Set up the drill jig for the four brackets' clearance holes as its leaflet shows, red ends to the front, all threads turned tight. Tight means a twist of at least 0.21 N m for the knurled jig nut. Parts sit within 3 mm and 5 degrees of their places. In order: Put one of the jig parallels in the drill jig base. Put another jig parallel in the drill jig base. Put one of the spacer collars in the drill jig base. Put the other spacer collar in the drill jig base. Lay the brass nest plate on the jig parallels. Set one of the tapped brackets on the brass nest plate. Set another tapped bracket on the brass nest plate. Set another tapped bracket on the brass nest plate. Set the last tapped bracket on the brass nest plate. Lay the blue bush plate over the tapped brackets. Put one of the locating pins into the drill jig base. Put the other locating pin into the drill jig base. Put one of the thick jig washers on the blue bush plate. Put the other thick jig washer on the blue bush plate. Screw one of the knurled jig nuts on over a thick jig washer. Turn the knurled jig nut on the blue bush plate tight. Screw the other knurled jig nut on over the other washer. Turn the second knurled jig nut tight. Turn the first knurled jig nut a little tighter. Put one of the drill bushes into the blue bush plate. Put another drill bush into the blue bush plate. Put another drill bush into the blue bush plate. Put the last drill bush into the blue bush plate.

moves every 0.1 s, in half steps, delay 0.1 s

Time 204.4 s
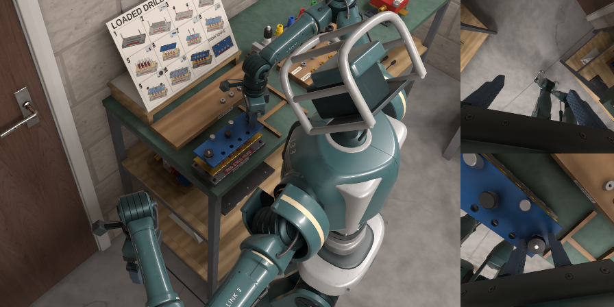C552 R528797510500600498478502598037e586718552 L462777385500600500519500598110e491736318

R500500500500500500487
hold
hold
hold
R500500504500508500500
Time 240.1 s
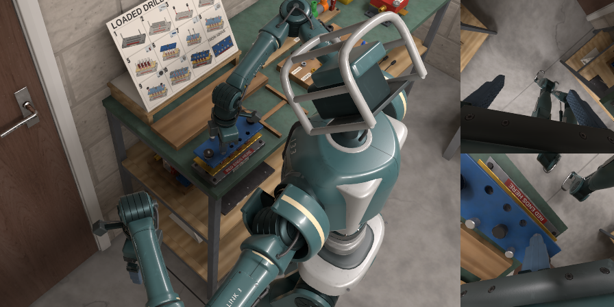C552 R507795480499600498529499404000e552718537 L462777385500600500519500598110e491736318

R500522500
R500524500
R500528502
R500532502
R500538502
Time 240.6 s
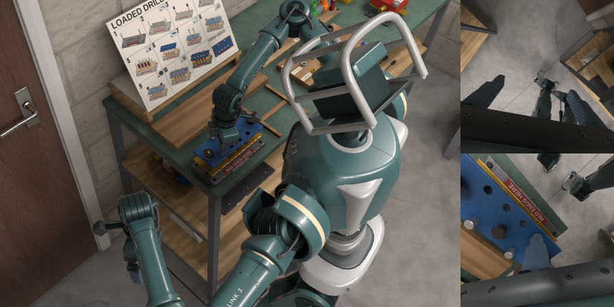C552 R507796480498600499529499404000e552719537 L462777385500600500519500598110e491736318

R500542502
R498502502
hold
hold
hold
hold
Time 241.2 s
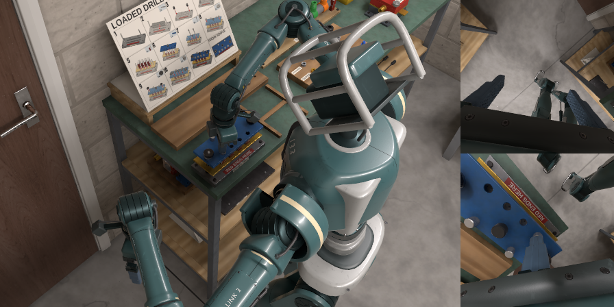C552 R506796480499600498529499404000e552719537 L462777386500600500519500598110e491736318

hold
R504482502
R507462511
R508454543500498500500
R510464579500496500530
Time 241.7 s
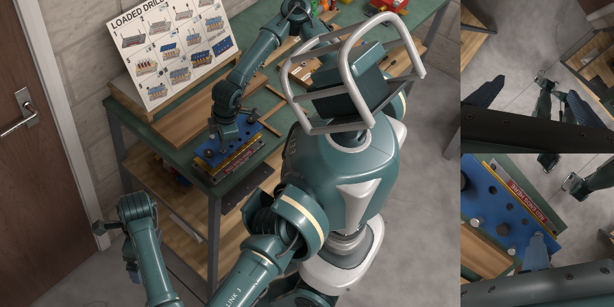C552 R507792481499600498529499404000e554717538 L462777385500600500519500598110e491736318

R512480600500496500500
R513494606500496498500
R513498610500496498500
R513500610500494500500e566506525
R513502610502494500500e556504518
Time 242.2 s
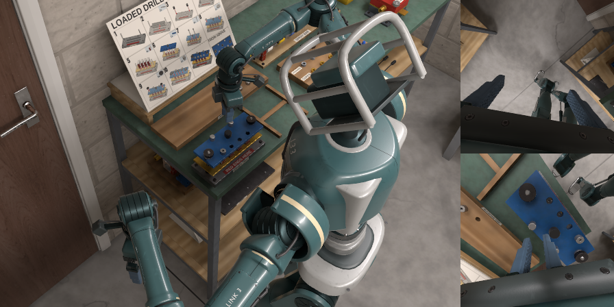C552 R509786507499600498533498406025e572718548 L462777385500600500519500598110e491736318

R513502608502496498500
R513508608500496498500
R511518606500496500500
R512532602502494500500
R511546594502494500500
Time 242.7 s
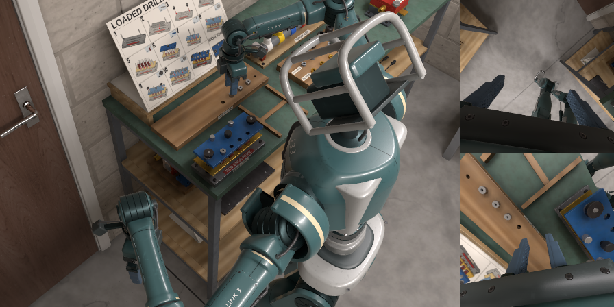C552 R512788537500600498537499407030e585721552 L462777385500600500519500598110e491736318

R507562571502496500500
R505570547e496524502
R502558524502498500500
R499538508
R500518500500498500500
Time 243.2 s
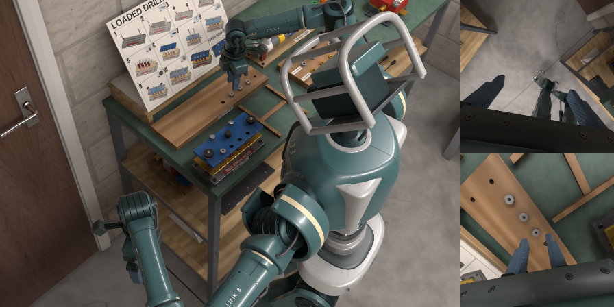C552 R514804554500600499540499409030e586728553 L462777386500600500519500598110e491736318

R500506500
hold
hold
R498510500
R496522500
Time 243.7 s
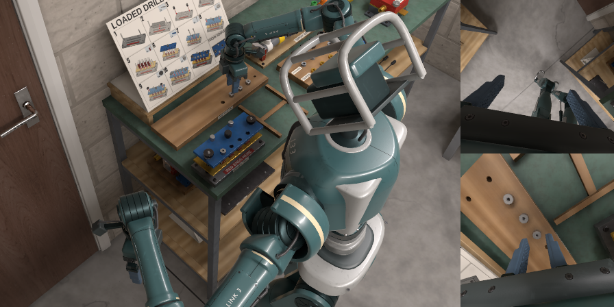C552 R514807554500600499541499409030e586729553 L462777385500600500519500598110e491736318

R496534500
R498538500
R498530500
R498518500
R500508500
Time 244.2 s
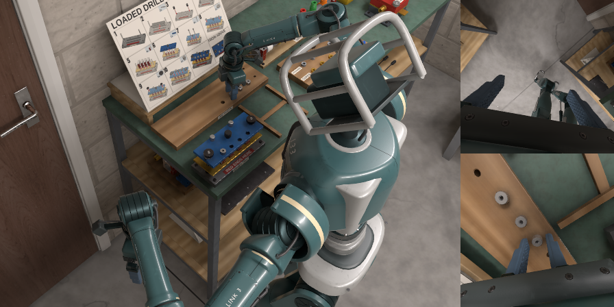C552 R513815554500600499541499409030e583732553 L462777386500600500519500598110e491736318

hold
hold
R500500500500500502479
hold
hold
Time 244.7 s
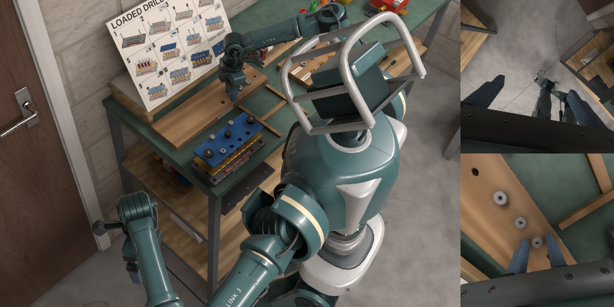C552 R513815554499600499541500409025e584733553 L462777385500600500519500598110e491736318

hold
hold
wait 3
R500486500
R500472500
R500454498
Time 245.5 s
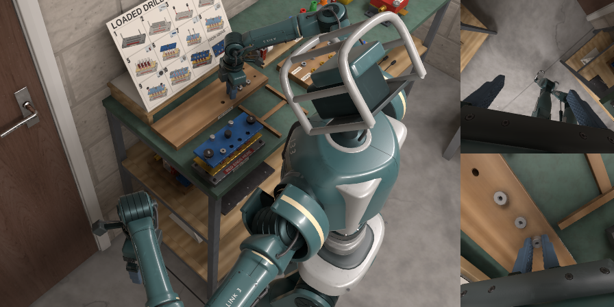C552 R513814554499600499541500409016e584732553 L462777386500600500519500598110e491736318

R500442496
R499436490
R500436482e506466499
R501438472500492500500
R499444466500484498500
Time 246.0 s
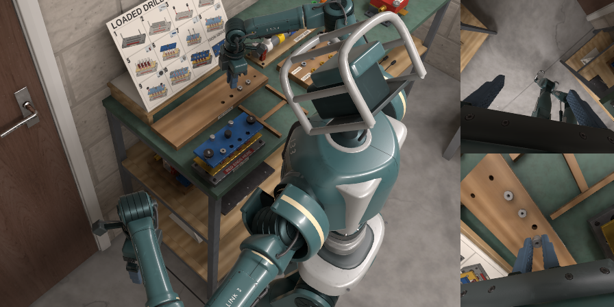C552 R513799552499600499541500409016e587726553 L462777386500600500519500598110e491736318

R498452458498480498500
R497458447498480500500
R500468442500482500500
R498476438500482500500
R499484436500480500500
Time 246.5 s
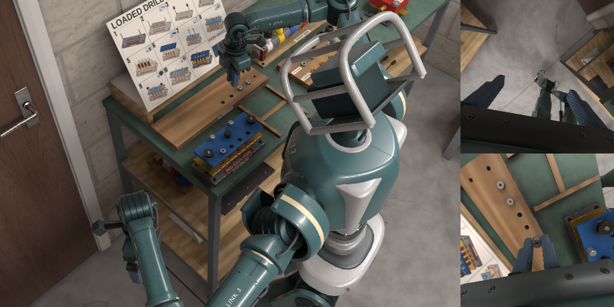C552 R513786539499600499556500417016e587720552 L462777386500600500519500598110e491736318

R499490436498480500500
R497494433498482502500
R497498433500482502500
R499500434500480500500
R499500434500480500500e471488491
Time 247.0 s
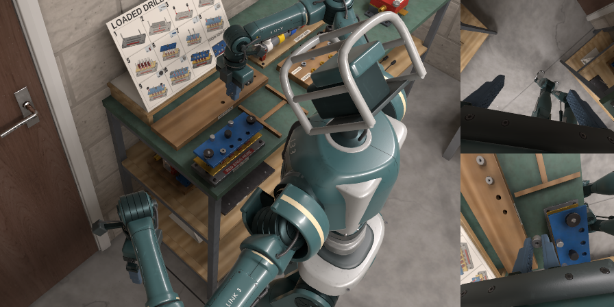C552 R513784521499600499570500429016e582718551 L462777386500600500519500598110e491736318

R499502432500480500500
R499502434498482500500
R497504433498482500500
R497508433500482500500
R499514434500480502500
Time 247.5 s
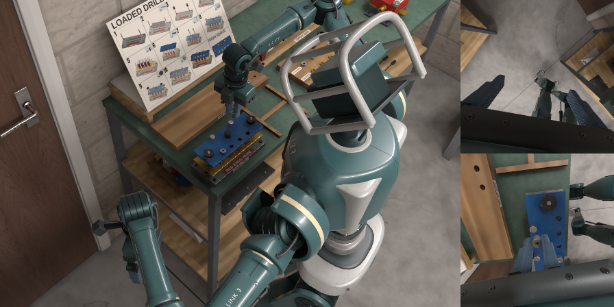C552 R513784503499600498582500443016e573717548 L462777386500600500519500598110e491736318

R498518438500480502500
R499526450500484500500
R498532460498486500500
R498528476498488500500
R499520490500492500500e488504495
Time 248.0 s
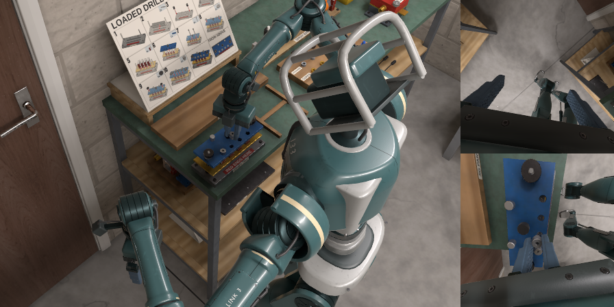C552 R513790487499600498590500457016e562719544 L462777385500600500519500598110e491736318

R500512498e496498498
hold
hold
hold
hold
R500506500498500502500
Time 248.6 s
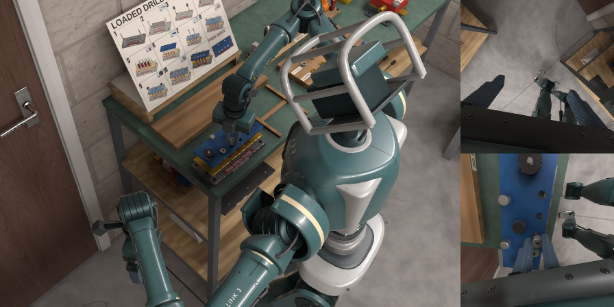C552 R513793486499600498592500461016e561719543 L462777386500600500519500598110e491736318

R500510500496500502500
R500510500494500501500
R500510500496500502500
R500510500
R500508500
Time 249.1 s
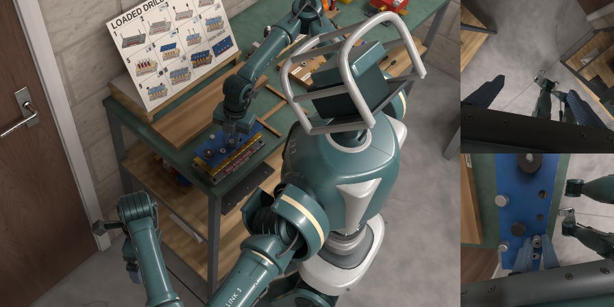C552 R513796486498600494592500461016e562721544 L462777386500600500519500598110e491736318

R498508500
R500510500
R500512500
R500512500
hold
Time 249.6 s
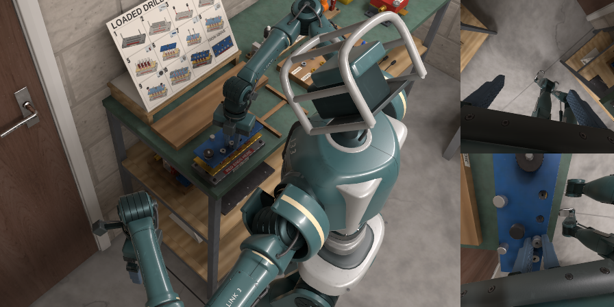C552 R513797486497600495592500461016e562722544 L462777385500600500519500598110e491736318

hold
R500502500500500500510
R500496500500500500507
R500484500
R500474500
R500482500
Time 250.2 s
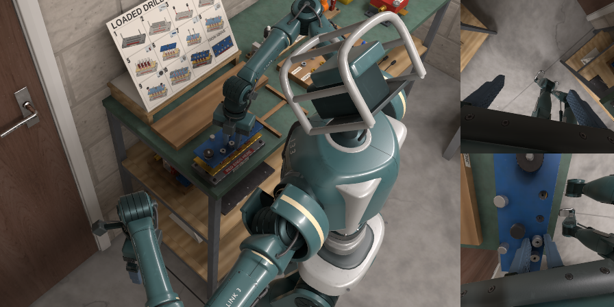C552 R513796486497600495592500461023e562722544 L462777386500600500519500598110e491736318

R500494500
hold
R500500500500500500476
hold
hold
